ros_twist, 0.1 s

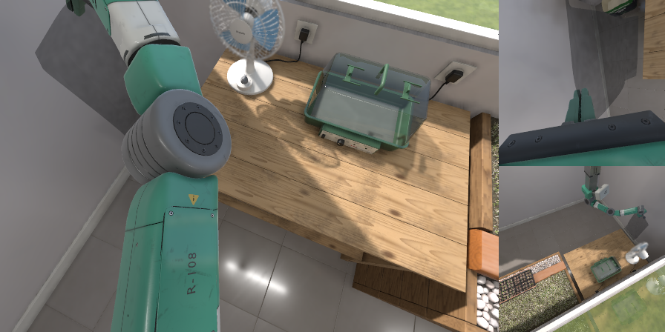R 545 521 456, 1 61 -79, -1 -79 -61, 2. Base. Camera 252 21 726, 34 14 -93, 37 -93 0

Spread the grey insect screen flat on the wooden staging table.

twist: {linear: {x: 0.000, y: 0.000, z: 0.000}, angular: {x: 0.00, y: 0.00, z: 0.00}}
gripper: {position: 0.005}
cmd_vel: {linear: {x: -0.006, y: 0.156}, angular: {z: 0.01}}
